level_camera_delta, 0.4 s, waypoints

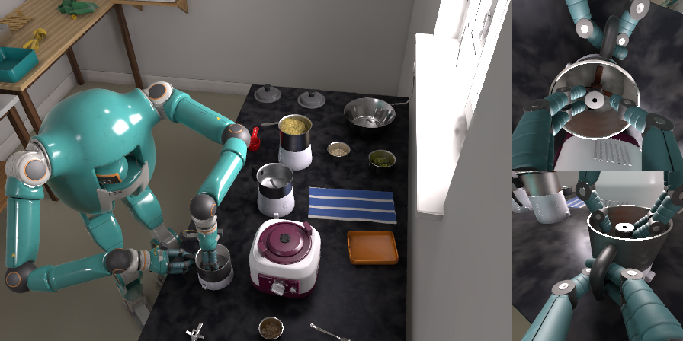R -265 1196 867, 87 41 27, 29 1 -96, 0, tips 0 9 140, 12 -7 143, -12 -6 144. L -199 1161 846, 0 100 0, 3 0 100, 32, tips 0 25 146, 12 -24 147, -12 -24 146. Base. Camera 1244, -4 69 73, 100 6 0

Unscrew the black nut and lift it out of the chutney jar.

R500500500t500505497i500494497m500493496 L499502498500499500488t500493500i500505500m500506500 B500500500
